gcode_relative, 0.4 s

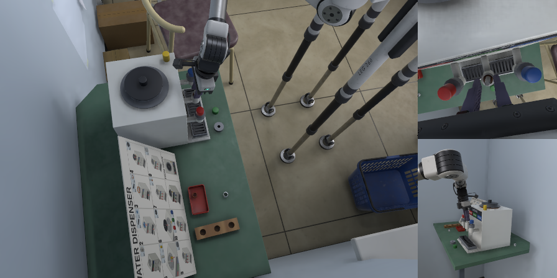R 709 62 190, 21 -3 -98, -10 -99 1, 24. Base. Camera 868 558 1121, -15 -32 -94, -95 30 5

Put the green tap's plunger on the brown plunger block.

G91 G1 X0.0 Y0.1 Z-6.2 A0.0 B0.0 C0.0 S7.0
